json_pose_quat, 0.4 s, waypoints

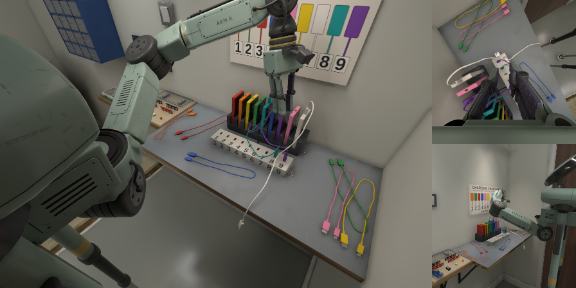R 661 -182 239, -13 -27 -95, -88 48 -1, 21. Base. Camera 168 -330 534, 58 47 -66, 60 -80 -4
{"arm": {"position": [0.661, -0.182, 0.239], "rotation": [0.128, 0.503, -0.851, 0.083], "gripper": 0.021}, "base": [0.000, 0.000, 0.000]}

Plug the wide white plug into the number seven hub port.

{"arm": {"position": [0.572, -0.200, 0.168], "rotation": [0.081, 0.284, -0.955, 0.027], "gripper": 0.040}}
